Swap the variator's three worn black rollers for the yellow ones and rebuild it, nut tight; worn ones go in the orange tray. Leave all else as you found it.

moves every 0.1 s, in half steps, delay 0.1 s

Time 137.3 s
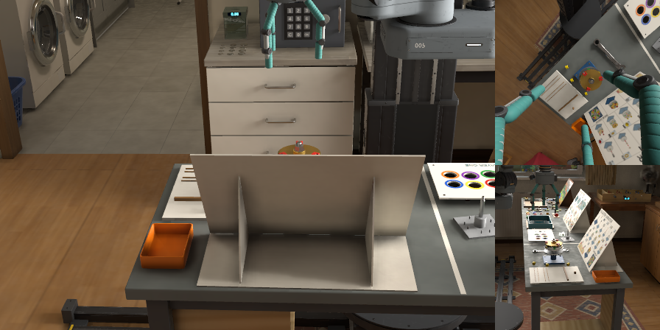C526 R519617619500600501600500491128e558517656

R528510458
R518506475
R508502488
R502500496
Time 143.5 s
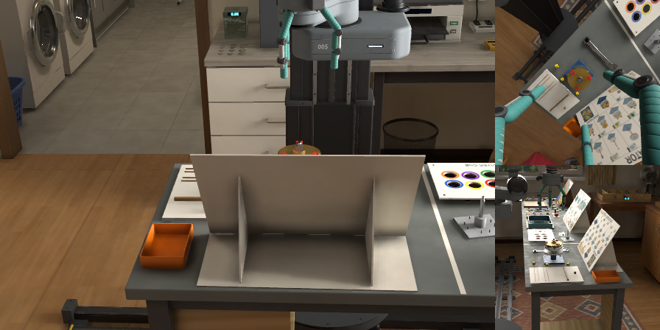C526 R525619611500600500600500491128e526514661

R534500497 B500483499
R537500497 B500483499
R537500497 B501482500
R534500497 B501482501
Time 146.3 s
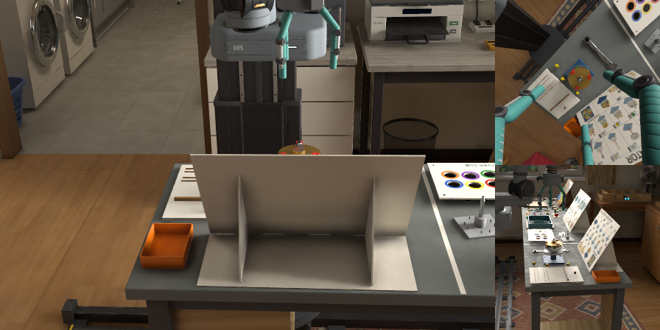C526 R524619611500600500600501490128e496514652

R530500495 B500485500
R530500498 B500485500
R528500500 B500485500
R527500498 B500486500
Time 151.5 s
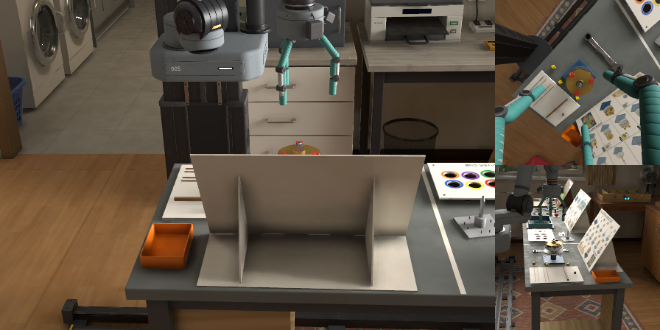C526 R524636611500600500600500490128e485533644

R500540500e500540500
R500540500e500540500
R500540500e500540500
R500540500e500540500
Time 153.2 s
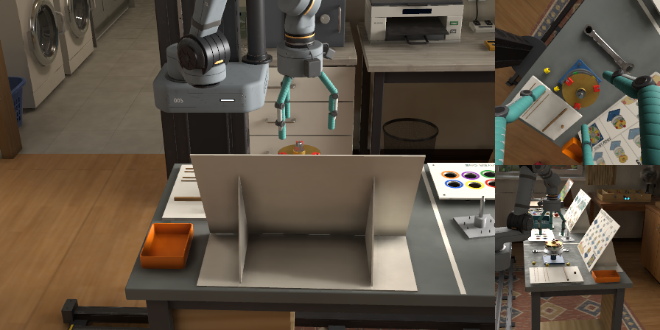C526 R524654610500600500599500483124e484553644

R498502494500572500460
R498502494500586500460
R499502493500594500460
R500502494500600500460
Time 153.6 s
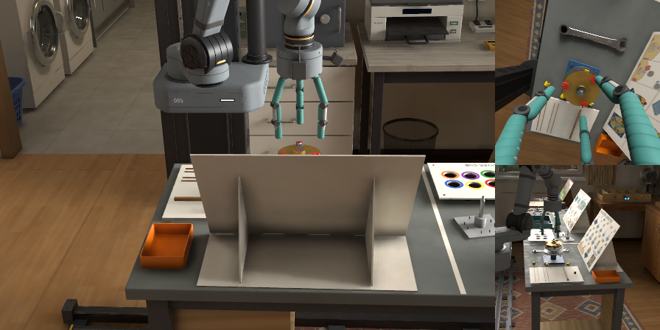C526 R524655609500600500571500430085e486553645

R499502496500602500460
R498502494498600501460
R498502494498598501467
R499504496500592500500
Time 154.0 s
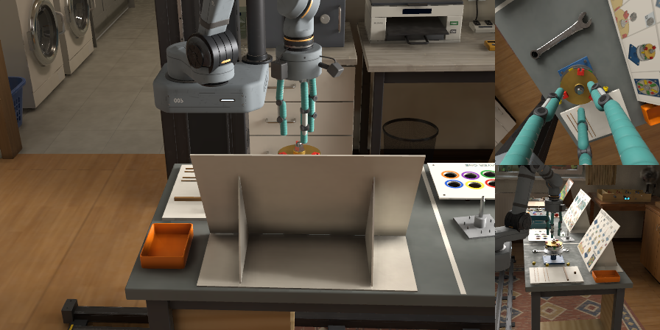C526 R523655608500600500502500400049e488552646

R500506497500578500500
R500506500500562500500
R500504500498542501500
R500502500498524501500
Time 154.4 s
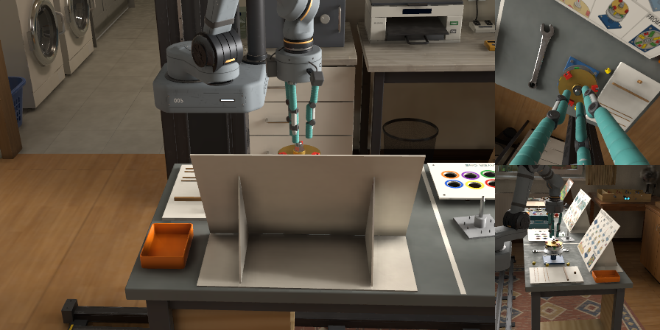C526 R523656607500600501453501412029e490552646

R500502500500510500500
hold
R499500498500500500500
R500500500
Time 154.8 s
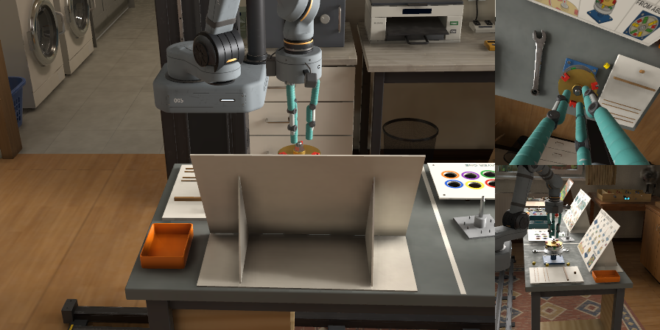C526 R523656607500600500443500418029e490552646

hold
hold
R500506500
R500512497
R500520497500502500500
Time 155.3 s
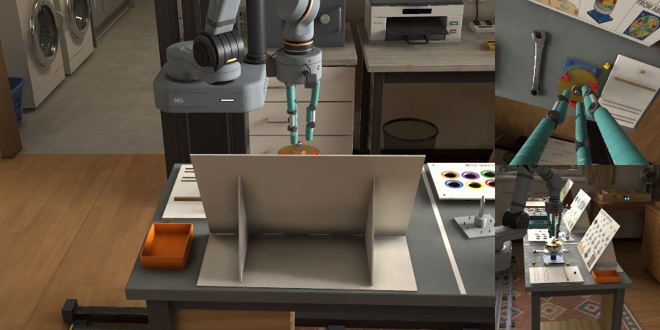C526 R523658607500600500443500418029e491553646

R499526498
R498522501500502500500
R500514500
hold
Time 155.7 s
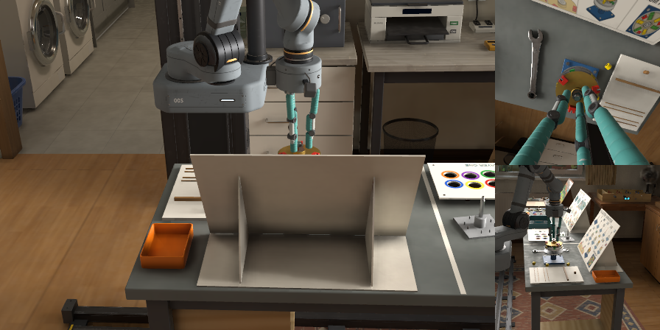C526 R523662607500600500442500419029e492554644

hold
hold
R500500500500500500485
hold
hold
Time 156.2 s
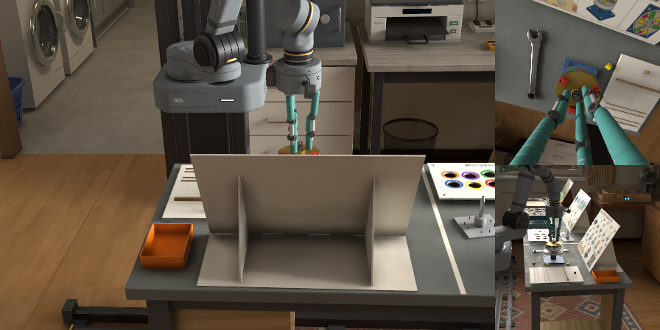C526 R523662607500600500442500419025e493554644

hold
hold
R500500500
R500500500500500500496
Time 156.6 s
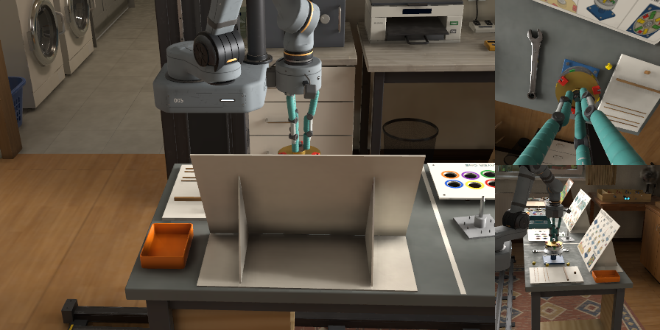C526 R523663607500600500442500419018e493554644

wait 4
R500500500500474500500
R500500500500444500500
R500500500500418500500
R500500500500400500500
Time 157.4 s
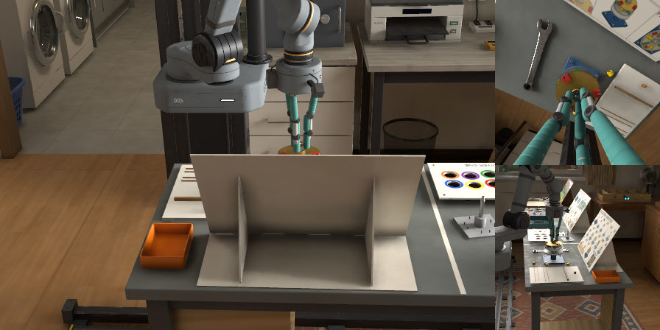C526 R523663607500600500476500403018e492554643

R500500500500392500500
R500500500500390500500
R500500500500390500500
R500500500500390500500
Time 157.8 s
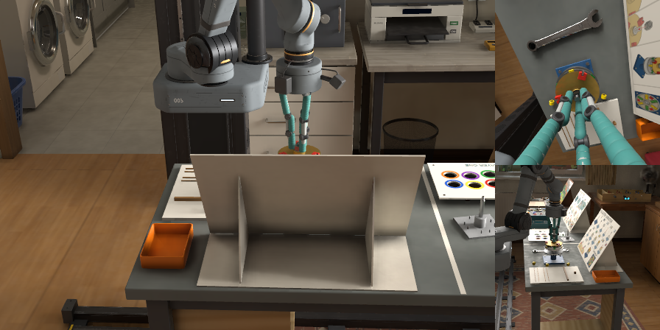C526 R523662607500600500555500417018e490554641

R500500500500390500500
R500500500500390500500
R500500500500390500500
R500500500500390500500
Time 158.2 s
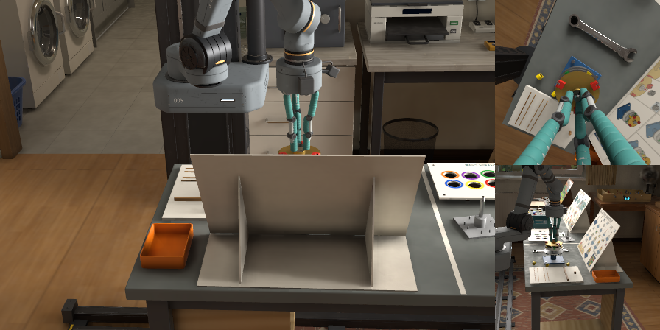C526 R523662607500600500599500486018e488555640

R500500500500390500500
R500500500500392500500
R500500500500390500500
R500500500500390500500
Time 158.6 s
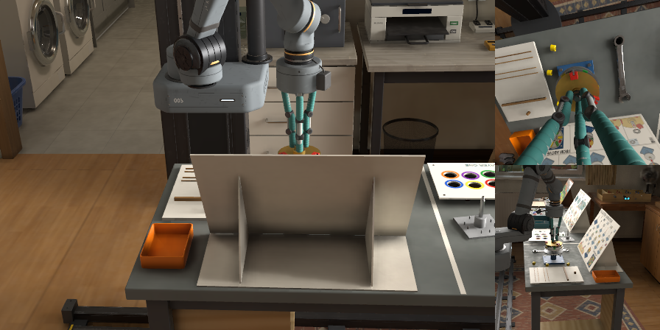C526 R523662607500600500577500564018e486555639

R500500500500390500500
R500500500500390500500
R500500500500390500500
R500500500500390500500
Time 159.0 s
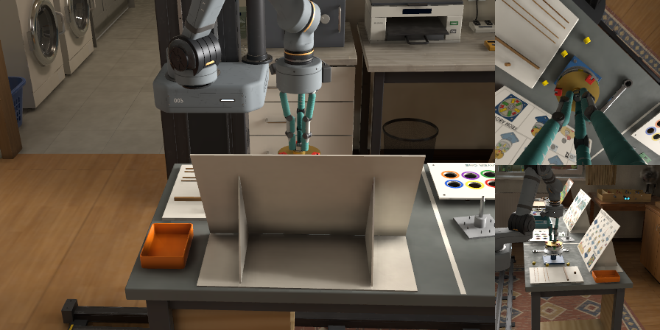C526 R523662607500600500503500600018e485556638

R500500500500392500500
R500500500500390500500
R500500500500388500500
R500500500500390500500
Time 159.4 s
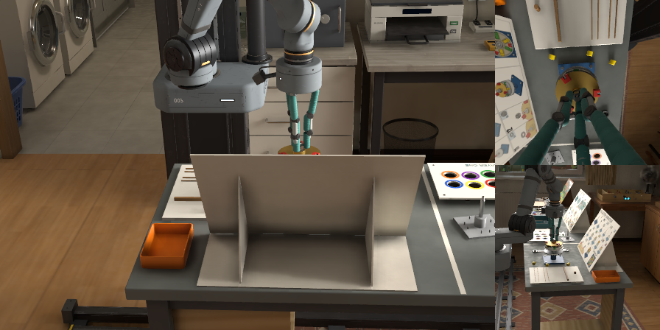C526 R523662607500600500428500569018e484557638

R500500500500392500500
R500500500500394500500
R500500500500412500500
R500500500500434500510
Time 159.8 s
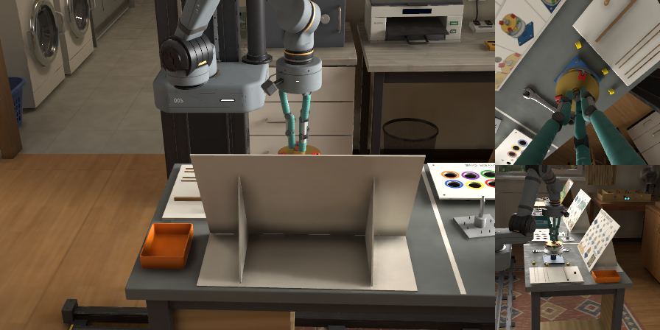C526 R523662607500600500400500500018e483557637

R500500500500462500509
hold
hold
hold
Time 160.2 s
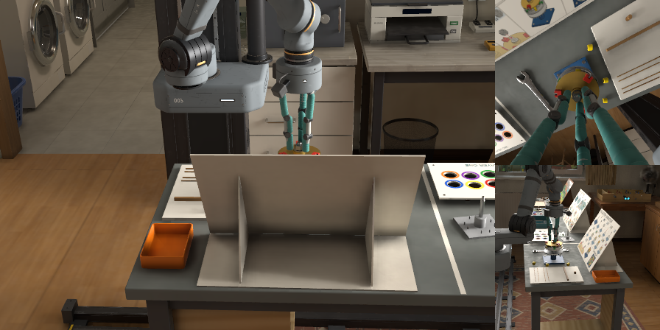C526 R523662607500600500401500483027e483557637

hold
R500500500500526500500
R500500500500556500500
R500500500500584500500
R500500500500604500500
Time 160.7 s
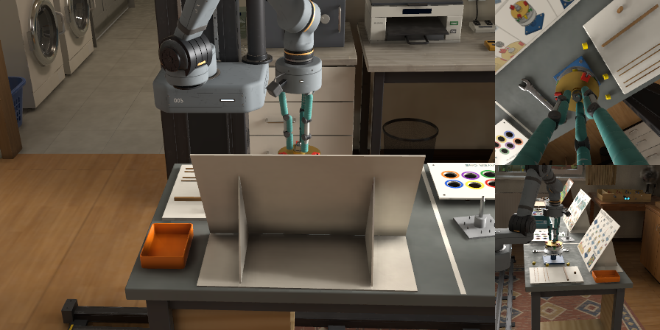C526 R523662607500600500401500512027e483557637

R500500500500612500500
R500500500500614500500
R500500500500614500500
R500500500500614500500
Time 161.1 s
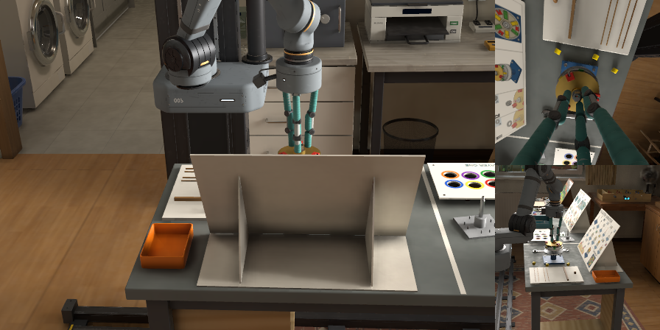C526 R523662607500600500434500575027e483556638

R500500500500614500500
R500500500500614500500
R500500500500612500500
R500500500500612500500
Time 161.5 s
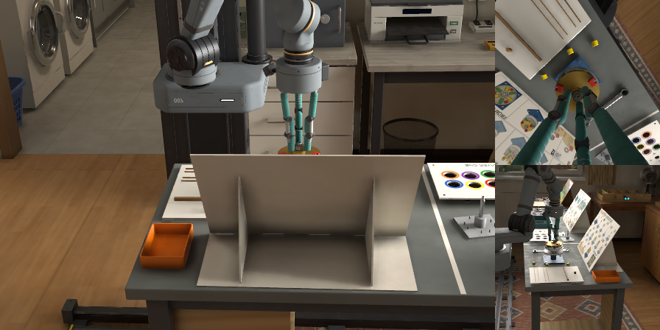C526 R523662607500600500516500599027e485556638

R500500500500614500500
R500500500500614500500
R500500500500612500500
R500500500500614500500
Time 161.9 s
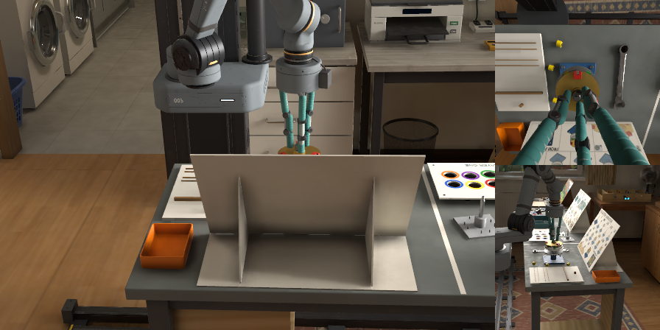C526 R523662607500600500590500543027e486555639

R500500500500614500500
R501500502500614500500
R500500500500614500500
R500500500500614500500
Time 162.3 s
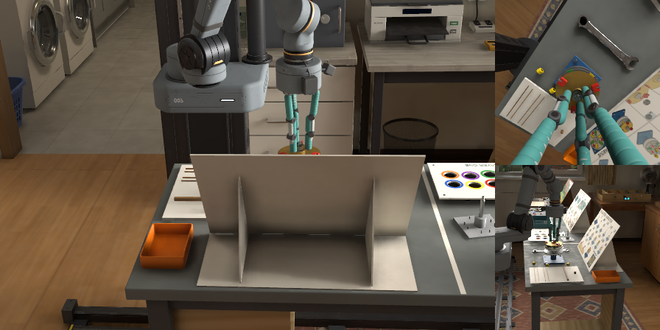C526 R523662607500600500595500469027e488554640

R500500500500612500500
R500500500498612501500
R500500500498612501500
R500500500500610500500
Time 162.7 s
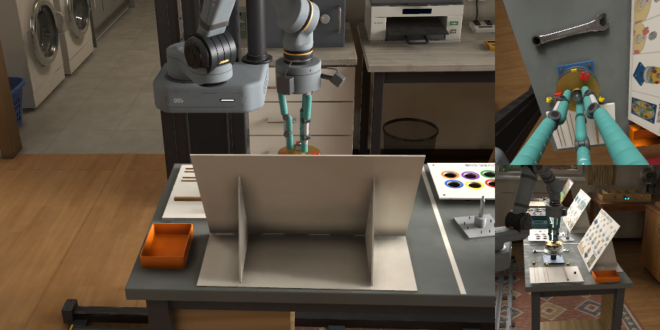C526 R523662607500600500538500408027e490554642

R500500500500592500500
R500500500501568502488
R500500500501536502500
R500500500
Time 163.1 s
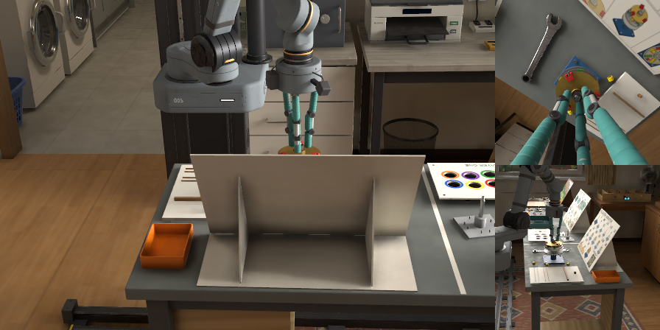C526 R523662607500600501467501406023e492554643

hold
R500500500498500501500
R500500500498500501496
hold
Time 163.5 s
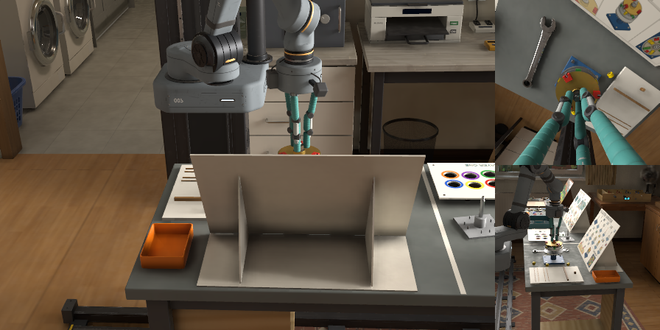C526 R523662607500600500465500406018e492554643

hold
R500500500500474500500
R500500500500444500500
R500500500500416500500
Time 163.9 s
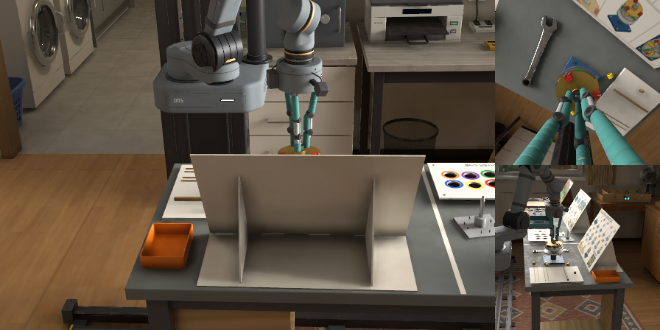C526 R523662607500600500479500402018e492554643

R500500500500396500500
R500500500500390500500
R500500500500388500500
R500500500500386500500
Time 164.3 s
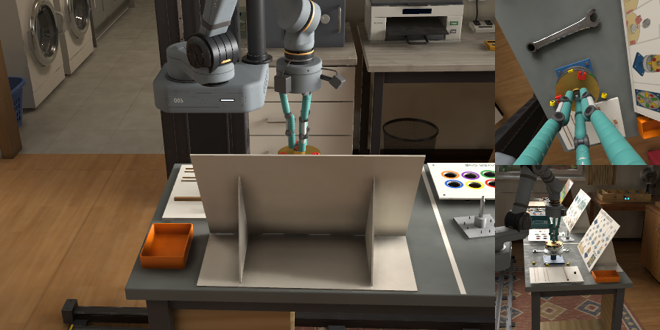C526 R523662607500600500553500415018e489554642

R500500500500386500500
R500500500500386500500
R500500500500386500500
R500500500500386500500
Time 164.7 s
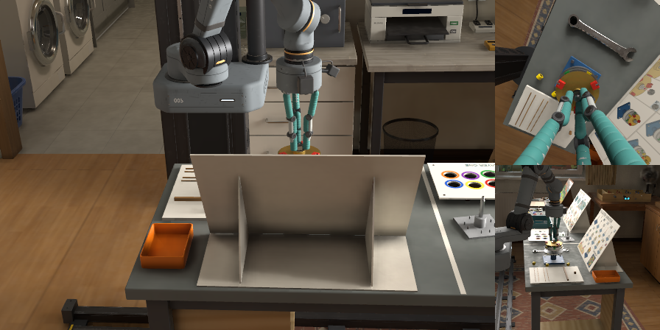C526 R523662607500600500599500486018e487554640

R500500500500388500500
R500500500500388500500
R500500500500386500500
R500500500500386500500
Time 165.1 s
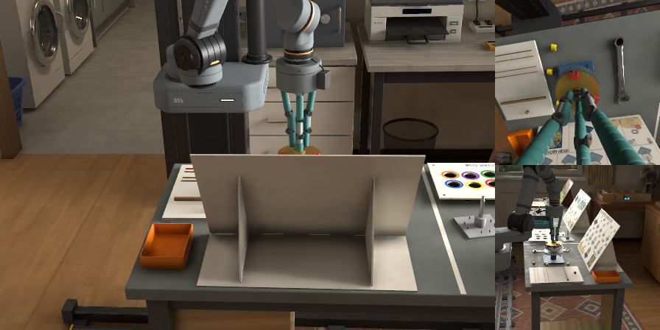C526 R523662607500600500575500566018e485555639

R500500500500388500500
R500500500500386500500
R500500500500386500500
R500500500500386500500
